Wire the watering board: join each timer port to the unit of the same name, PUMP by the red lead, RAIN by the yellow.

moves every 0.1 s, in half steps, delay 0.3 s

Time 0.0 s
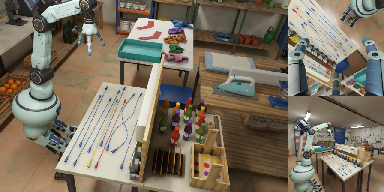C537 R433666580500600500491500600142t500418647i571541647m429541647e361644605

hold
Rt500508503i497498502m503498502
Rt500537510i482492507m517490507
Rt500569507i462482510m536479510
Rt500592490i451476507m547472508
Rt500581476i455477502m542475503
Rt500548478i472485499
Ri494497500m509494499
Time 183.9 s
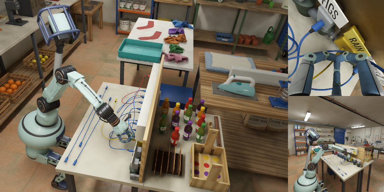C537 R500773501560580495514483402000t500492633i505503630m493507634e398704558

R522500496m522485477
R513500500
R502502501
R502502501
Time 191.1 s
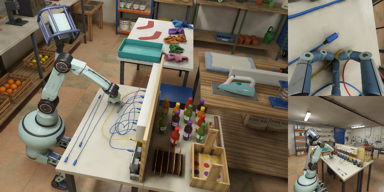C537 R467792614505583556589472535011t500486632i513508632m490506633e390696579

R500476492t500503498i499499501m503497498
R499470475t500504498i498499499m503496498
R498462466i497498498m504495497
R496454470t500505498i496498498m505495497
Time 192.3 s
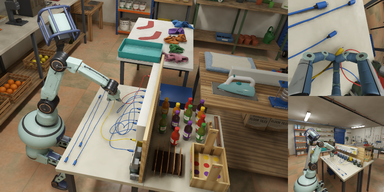C537 R467780607505583556589472535002t500490632i506503628m492506632e385694579

R434458428t500510493i492495494m513491489
R432458411
R437460402t500511492i490494492m515490487
R446460394
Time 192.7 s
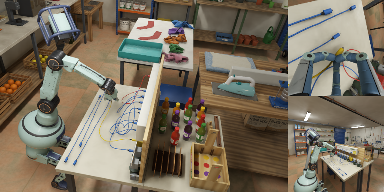C537 R463777603505583556589472535001t500490632i506503629m492506632e379691579

R458462389t500512491i489494491m516489485
R470462389496508501500t500513491m517489485
R483464395491522502500t500513490i488493490m517488484
R490468401486536504500t500514490i487493490m518488484
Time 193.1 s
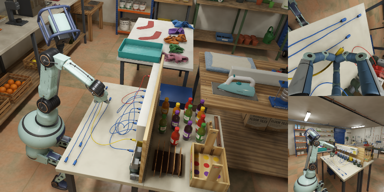C537 R447766580505583556589471534001t500491632i505503629m492506633e370689582

R498472410484548504500t500514489i487492489m519487482
R507472412482556503500t500515488i486492488m519487481
R513472414484558504500t500516488i485491487m520486480
R519472414487558502500
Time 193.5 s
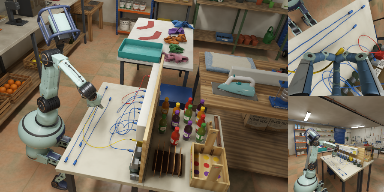C537 R442759557512586550594474521001t500491633i505503629m492506633e372690583

R528472412488560499500t500517487i484491486m521486479
R534472412490560497500t500517486i484490485m522485478
R540474414495560496500
R547474412498560493500
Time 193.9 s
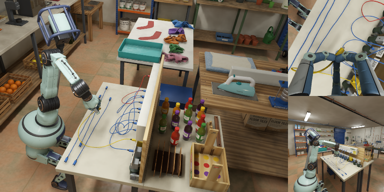C537 R445752537528591531596476483000t500491633i505503629m493506634e372690583

R553474412498560491500
R564476412500560487500
R574476411503558484500
R580476413506554481500
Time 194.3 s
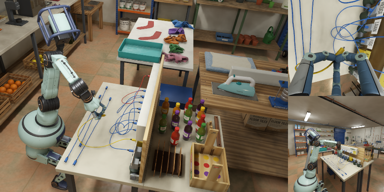C537 R453747520539591514581473448000t500491633i505503630m493506634e376691578

R587478417506550479500
R592482427504542478500
R593486440504534478500
R581492459505522483500
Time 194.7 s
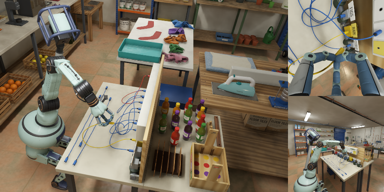C537 R467741500550587496548469418000t500491633i505503630m493506634e383694568

R563496477
R543500490499502496500
R520500497t500516487i485491486m520486479
Rt500515489i486492489m519487482
